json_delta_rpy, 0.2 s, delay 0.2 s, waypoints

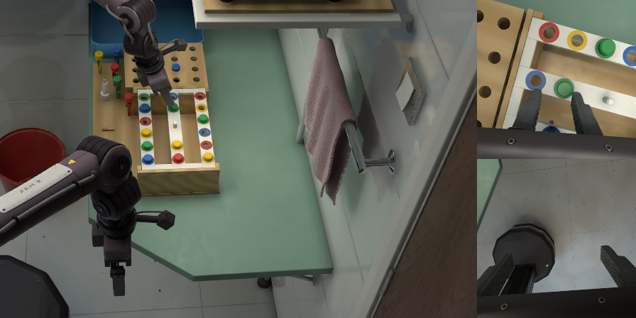R 420 -309 1063, 0 0 -100, 0 -100 0, 110. L 542 320 876, 33 8 -94, 21 -98 -1, 37. Base. Camera 446 -1114 2317, 14 64 -76, 99 -10 9

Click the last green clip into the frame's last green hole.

{"right": {"position": {"x": -0.6, "y": 0.6, "z": 0.2}, "rotation": {"roll": 0.1, "pitch": 0.3, "yaw": 0.0}}, "left": {"position": {"x": -61.3, "y": 52.6, "z": 6.0}, "rotation": {"roll": -0.7, "pitch": 0.2, "yaw": 0.1}}, "base": {"forward": 0.0, "left": 0.2, "turn_left": 0.0}}
